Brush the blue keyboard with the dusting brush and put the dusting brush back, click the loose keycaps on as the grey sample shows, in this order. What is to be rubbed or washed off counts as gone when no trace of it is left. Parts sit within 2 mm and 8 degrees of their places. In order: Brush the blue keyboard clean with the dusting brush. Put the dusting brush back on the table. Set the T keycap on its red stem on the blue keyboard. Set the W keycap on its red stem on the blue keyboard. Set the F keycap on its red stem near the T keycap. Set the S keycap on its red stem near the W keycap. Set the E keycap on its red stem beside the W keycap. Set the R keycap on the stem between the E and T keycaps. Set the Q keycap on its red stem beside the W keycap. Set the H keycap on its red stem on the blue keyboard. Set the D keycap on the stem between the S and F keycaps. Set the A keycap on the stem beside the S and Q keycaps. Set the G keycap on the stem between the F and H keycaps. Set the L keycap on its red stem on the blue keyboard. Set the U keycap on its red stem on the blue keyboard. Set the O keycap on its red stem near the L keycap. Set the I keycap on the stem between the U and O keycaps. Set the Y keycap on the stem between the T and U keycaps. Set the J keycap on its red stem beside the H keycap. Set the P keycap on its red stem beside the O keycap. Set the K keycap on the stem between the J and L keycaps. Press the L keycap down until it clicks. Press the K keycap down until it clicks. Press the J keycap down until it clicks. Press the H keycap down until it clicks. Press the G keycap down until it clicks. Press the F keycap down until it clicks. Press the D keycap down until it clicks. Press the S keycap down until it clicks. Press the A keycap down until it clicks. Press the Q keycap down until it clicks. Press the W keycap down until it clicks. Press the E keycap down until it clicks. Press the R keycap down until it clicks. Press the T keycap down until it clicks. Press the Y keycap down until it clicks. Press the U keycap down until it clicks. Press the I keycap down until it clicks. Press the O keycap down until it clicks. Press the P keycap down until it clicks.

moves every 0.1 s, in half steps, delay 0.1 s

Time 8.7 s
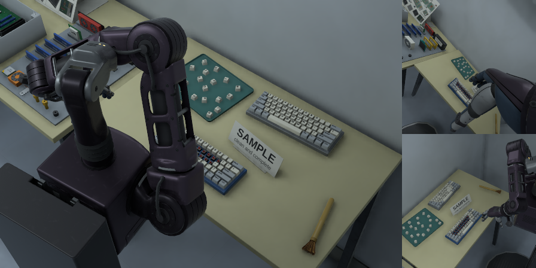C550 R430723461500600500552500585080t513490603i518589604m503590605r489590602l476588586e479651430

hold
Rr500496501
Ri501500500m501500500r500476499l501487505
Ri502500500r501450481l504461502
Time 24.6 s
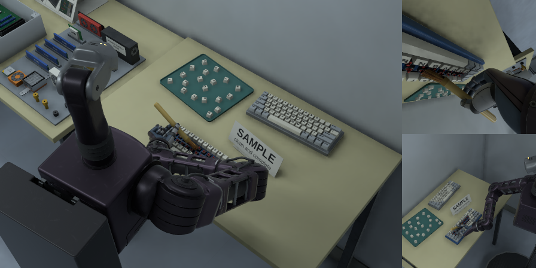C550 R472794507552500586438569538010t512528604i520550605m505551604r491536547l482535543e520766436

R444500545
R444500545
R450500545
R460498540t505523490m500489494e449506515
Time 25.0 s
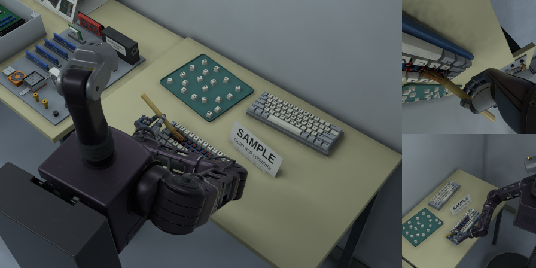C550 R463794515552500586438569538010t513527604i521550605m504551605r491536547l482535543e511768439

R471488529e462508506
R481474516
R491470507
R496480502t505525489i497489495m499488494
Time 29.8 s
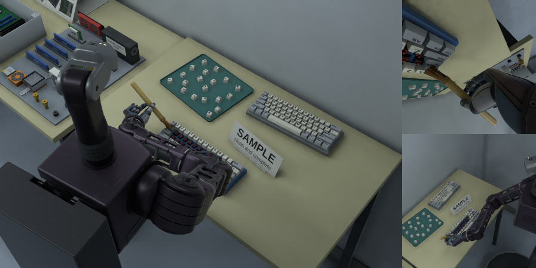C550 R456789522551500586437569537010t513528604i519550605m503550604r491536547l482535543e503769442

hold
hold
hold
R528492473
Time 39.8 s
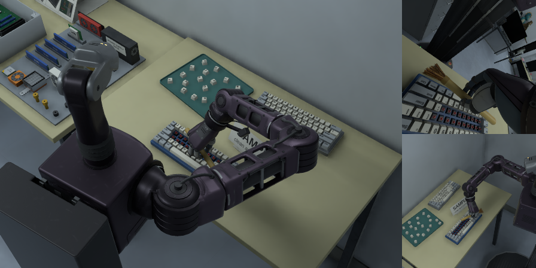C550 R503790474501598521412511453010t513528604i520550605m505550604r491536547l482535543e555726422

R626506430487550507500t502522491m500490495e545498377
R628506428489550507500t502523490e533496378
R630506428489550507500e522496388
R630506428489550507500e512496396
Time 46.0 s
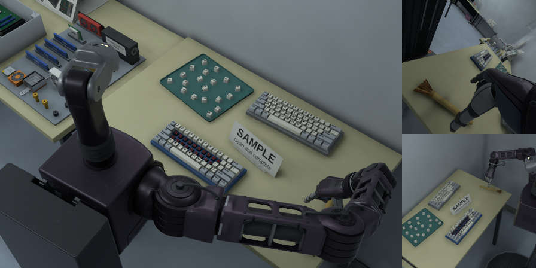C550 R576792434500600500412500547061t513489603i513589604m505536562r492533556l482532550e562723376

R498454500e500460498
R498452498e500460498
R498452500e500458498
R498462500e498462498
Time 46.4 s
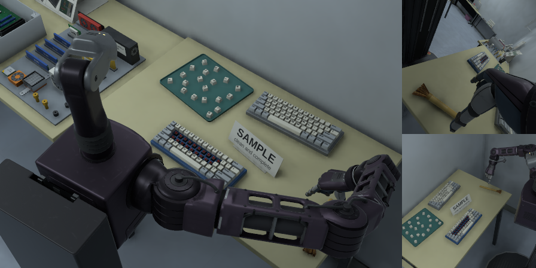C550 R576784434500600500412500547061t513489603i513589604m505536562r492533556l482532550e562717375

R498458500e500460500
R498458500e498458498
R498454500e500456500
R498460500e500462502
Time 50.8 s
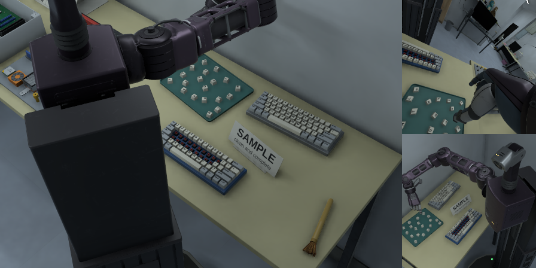C550 R495762563500600500405500469040t513503605i513575605m505536562r492533556l482532550e532693514

R515526485500570500500t500513500i500487500
R518544482500588500500t500513500i500488500
R518552482500600500500t500511500i500493500
R518552482500600500500t500508500i500495500
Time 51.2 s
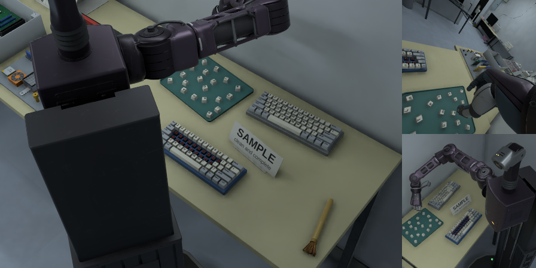C550 R498768560500600500401500515020t513516605i513561605m505536562r492533556l482532550e538693506

R515544485502582500500t500502500i500496500
R511532489502560500500t500499500i500499500
R507526491500548500500t500508498i501490498m500500499r500501499
R507524491500546500500t500502500i500499500m500500501r500501500
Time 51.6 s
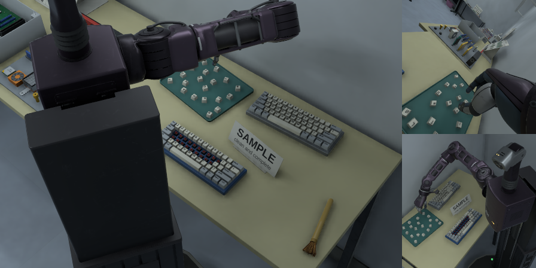C550 R502777558500600500424500565011t513522604i513555605m505536562r492534555l482532550e542692497

R505522491500544500500t500509498i501491498m500500499r500500499l500501499
R503520492500538500500t499498501i499503501m500500501r500500501l500501500
R501518492500534500500l500500501
R501518494500534500500t500496501i499505501
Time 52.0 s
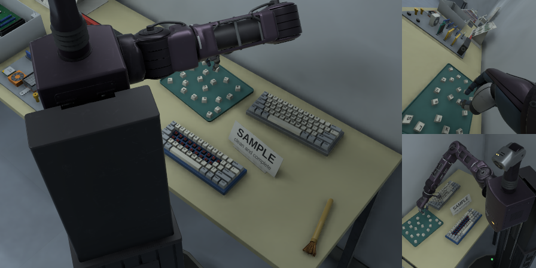C550 R503781556500600499444501583008t512524604i513554605m505536562r492534556l482533550e543692496

R503518494500534500500
R504518496502534500500
R507524493500544498500
R511534491500564498500
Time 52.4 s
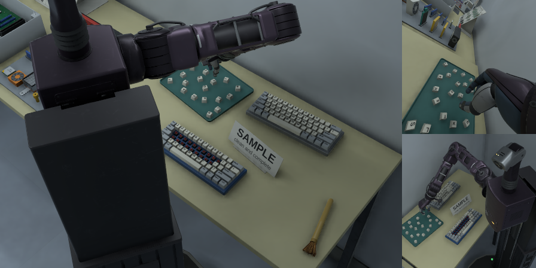C550 R504784555500600500462500592010t513523604i513556605m505536563r492534556l482533550e543693496

R515544489502584500500
R515550485502596500500
R517552484502596500500
R515552487500586500500
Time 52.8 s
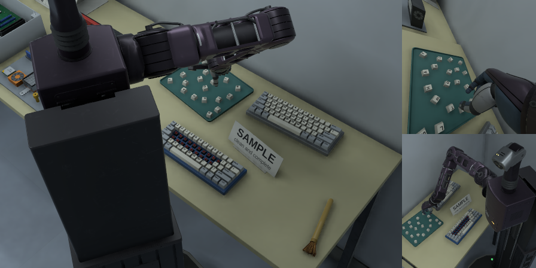C550 R507793553500600500517500598010t513523604i513556605m505536563r492534556l482533550e540699500

R511546489500568498500
R507534491500542498500
R502520496500520498500
R500510498
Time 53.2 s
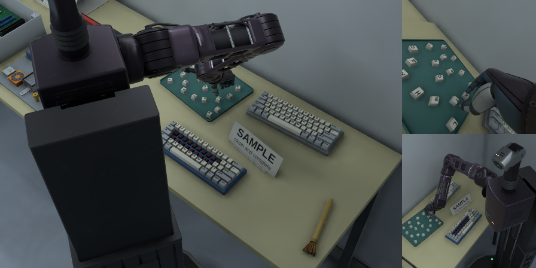C550 R509801551500600500555500584010t513523604i513556605m505536563r492534556l482533550e535707505

hold
hold
hold
R498512500
R496524500
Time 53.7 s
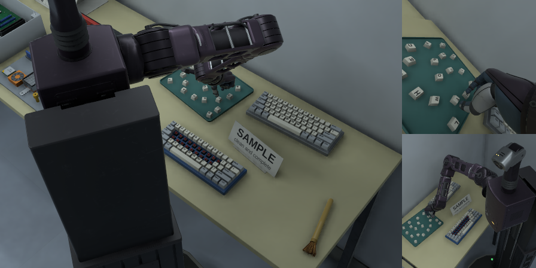C550 R509802551500600500556500583010t513523604i513556605m505536563r492534556l482533550e534708506

R494534501500502500500
R494536503
R496530500
R498520500
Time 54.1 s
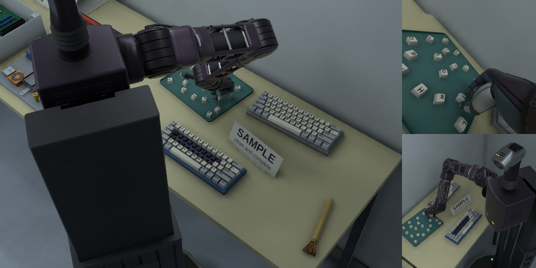C550 R509810552500600500557500582010t513523604i513556605m505536563r492534556l482533550e531714507

R498510498
hold
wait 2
Rt500505500i501495500
hold
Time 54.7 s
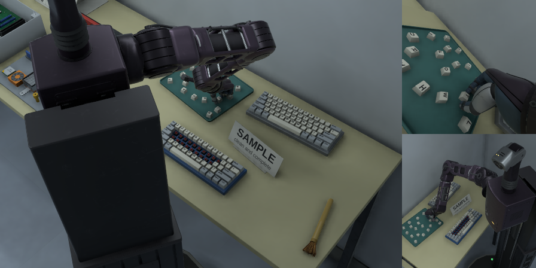C550 R509811551500600500557500582010t513523604i513556605m505536563r492534556l482533550e530715508

Rt500502500i500498500r500500499
Rt500506498i500494498m500500498r500500498l500500499
Rt501508498i501492498m500500497r500500497l501500498
hold
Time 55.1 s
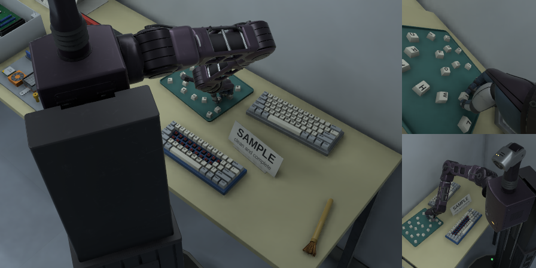C550 R509811551500600500557500582004t513527604i513551605m505536562r492534555l482533550e530715508

R500496500i501493498m500500497r500500498l501500498
R500490500r500500498l500500498
R497476494500496500500t500507498m500500497r500500498l500500498
R493462487500490500500r500500498l500500498
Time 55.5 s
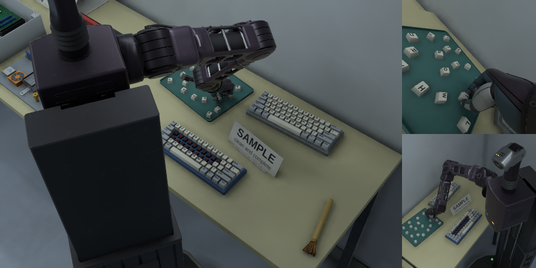C550 R509810552500600500557500583004t513527604i513551605m505537558r492534552l482533547e531713507

R485450467500474500500
R476446440500452500500m500500498r500501498l500501498
R468454413500432500500
R460470395500416500500
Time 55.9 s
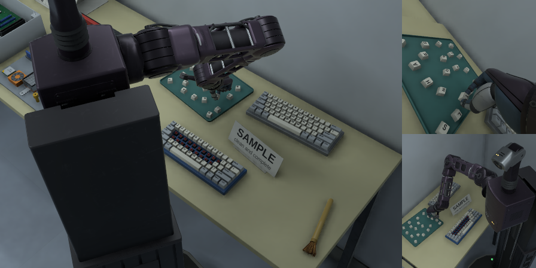C550 R507802546500600500541500591003t512527604i513551605m505537556r492534550l482533545e536707503

R453486384500404500500
R453496380498400500500m500501499r500501499l500501499
R453502380498402502500
R455506382498404502500
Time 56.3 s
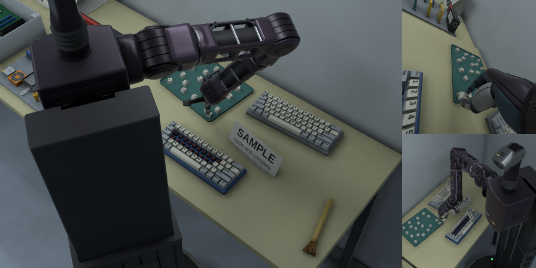C550 R497797521501600501474500597004t512527604i513551605m505537555r492535549l482534544e543699494

R458510393498414500500
R468516417498432500500
R477520446498456500500
R487518473498478500500
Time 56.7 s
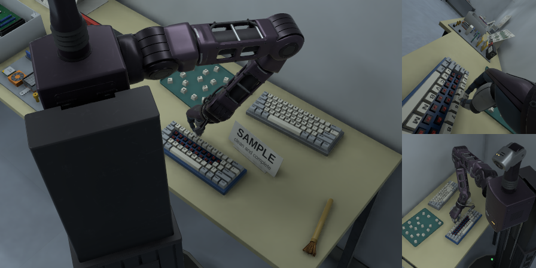C550 R490800502500600501428500570004t512527604i513551605m505538554r492536548l482535544e543700493

R493512491
R498506498
hold
hold
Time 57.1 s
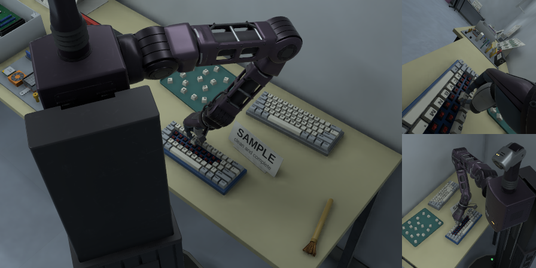C550 R490802500500600500425500566004t512527604i513551605m505538554r492536548l482535544e543702493

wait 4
R496500502500498500500
hold
hold
hold
R498502500500504500500
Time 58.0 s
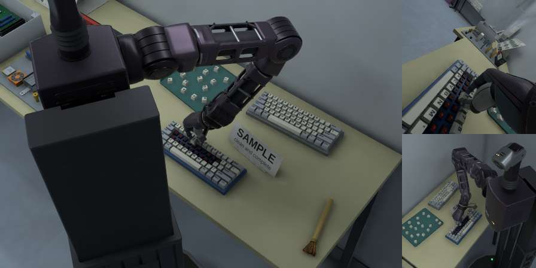C550 R489802501500600500424500565004t512527604i513551605m505538554r492536548l482535544e543702493

R500504502500506500500
R500508502500508500500e497506506
R498510502500506500500e493508513
R496510502e495510507
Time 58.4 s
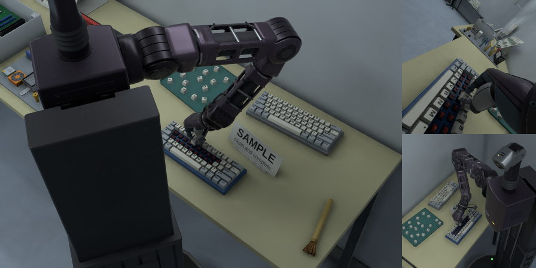C550 R490803501500600500427500568004t512527604i513551605m505538554r492536548l482535544e542703494

R498510500e496508504
R498508498
R498504500
R498502500
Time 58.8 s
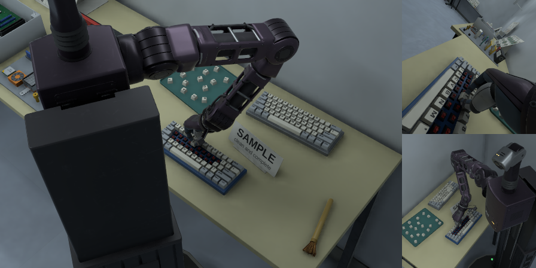C550 R489805501500600500427500568004t512527604i513551605m505538554r492536548l482535544e541704495

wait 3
Rt501504499i501497499
Rt501500500i500499500
Rt500498500i500502500
Rt500496500i500504500
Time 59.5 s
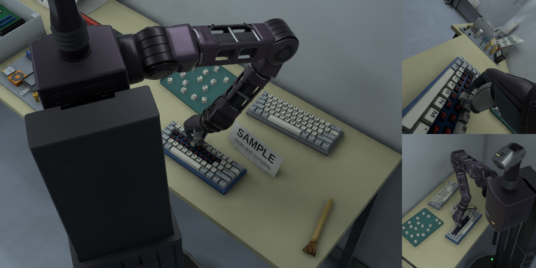C550 R489805501500600500427500568005t513527604i513552606m505538554r492536548l482535544e541705495

hold
Rm500500502r500500501l500500501
Ri499501500r500498503l500500502
Rt500499500m500498504r500498503l500500503
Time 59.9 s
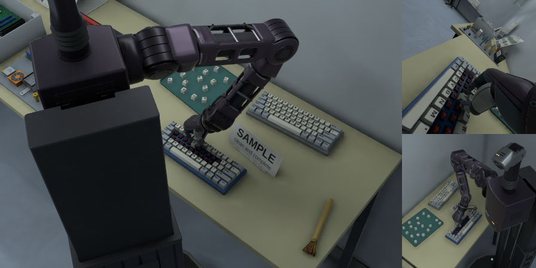C550 R490805501500600500427500568010t513523604i513555605m505538555r492536548l482535544e541705495

R498496500m500500503r500498503l501498504
R498492502500502500500m500500502r500499502
R499482514500508500500m500500502r500500502l500499502
R503472534500516500500m500500502l500500502
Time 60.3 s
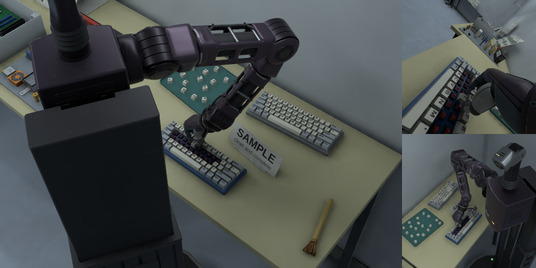C550 R490804501500600500427500569011t513523604i513556605m505537558r492533552l482533548e541704495

R508466562500530500500r500500502
R513470593500546500500m500500502
R517480617500558500500r500500501
R518490629500564500500m500500502
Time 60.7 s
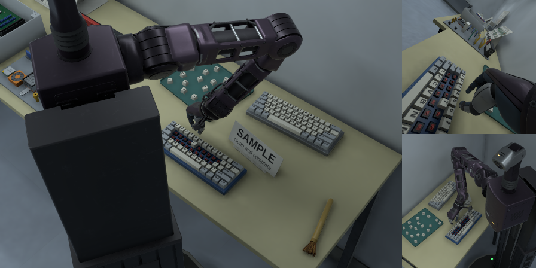C550 R492798515500600500446500584011t513523604i513556605m506536561r492533555l482533550e542699495

R518498631502566500500
R518504629502566498500
R515510615500558498500
R511516591500546498500
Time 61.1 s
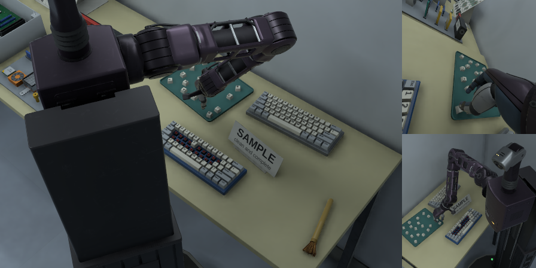C550 R496798541500600500488500599011t513523604i513556605m506536562r492533555l482533550e538704501

R508518560502530498500
R505516530502516498500
R501510510
R500504500500502500500
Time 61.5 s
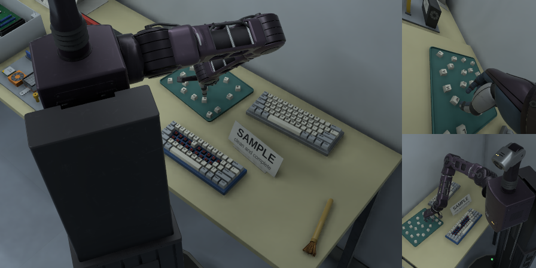C550 R498802552500600500507500600011t513523604i513556605m506536562r492533555l482533550e535708505

hold
hold
hold
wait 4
R496512498500496500500e493504509
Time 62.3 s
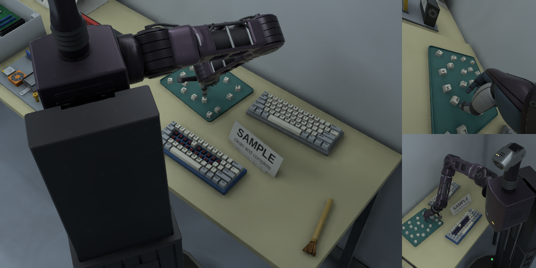C550 R498802552500600500507500600011t513523604i513556605m506536562r492533555l482533550e535708505

R496526496500494500500
R494536499500494500500
R496536498500496500500
R496530498
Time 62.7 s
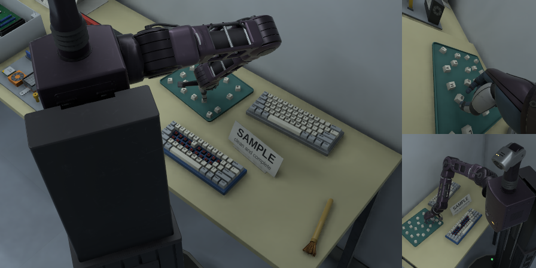C550 R497808551500600500503500600011t513523604i513556605m506536562r492533555l482533550e532711507

R498520498
hold
R498502500
hold
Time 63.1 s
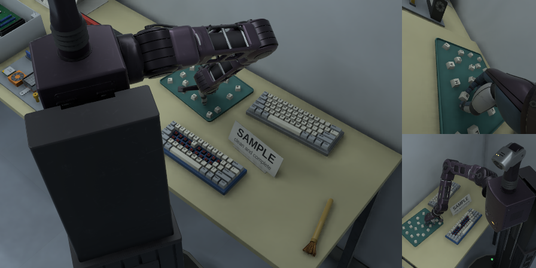C550 R497811551500600500503500600011t513523604i513556605m506536562r492533555l482533550e531713507

hold
Rt500505500i501495500
hold
Ri500495500
Rt500503499i500496499r500501500
Rt501507498i501492497m500500498r500501498l500500498
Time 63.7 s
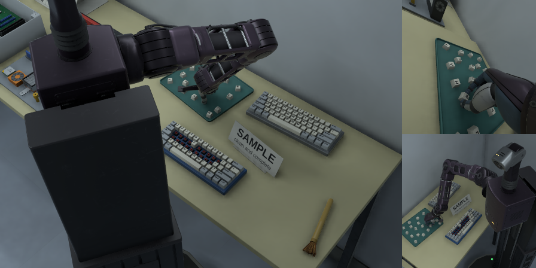C550 R497811551500600500503500600005t513526605i513552606m506536562r492533555l482533550e531713507

Rm500500497r500500497
R500496498t500508498i501493498
R500490498m500500497r500500498l501500498
R498478496500496500500r500500498
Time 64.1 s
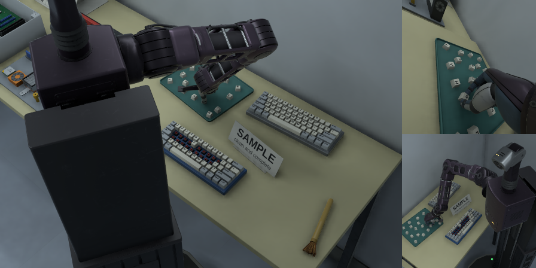C550 R497811551500600500503500600004t512527604i513550605m506537560r492533552l482533548e531713507

R493462489500492500500t501507498m500500497r500500498l500500498
R485452467500480498500
R473446442500466498500
R460454413500448500500m500500498r499501499l500501498
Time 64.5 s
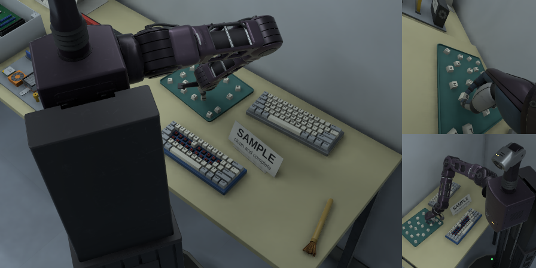C550 R495803547501600500494500600004t512527604i513550605m506537556r492533550l482533546e536706504

R452470390500434502500
R446486374500424500500
R444498373500422500500m500501499r500501499l500501499
R449508388498432500500
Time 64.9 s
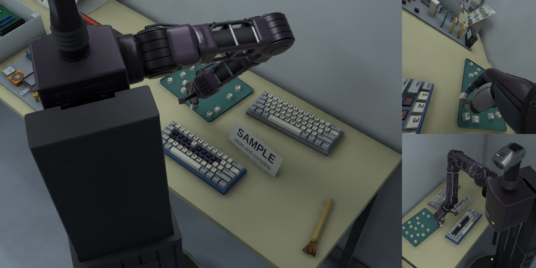C550 R486798526501600501451500587004t512527604i513550605m506537555r491534549l482534544e540703498

R458518412498446502500
R470520440498464502500
R485518469498482500500
R495512490
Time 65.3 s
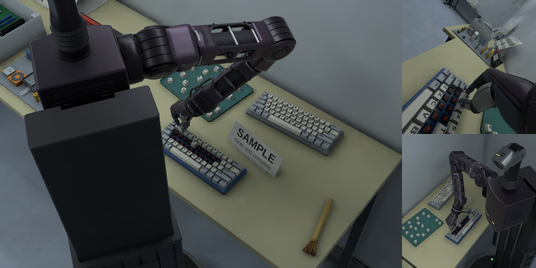C550 R479800511500600501426500567004t512527604i513550605m506538554r492535548l482535544e540705497

R498506498500498500500
hold
hold
R498502502500504500500e497498508
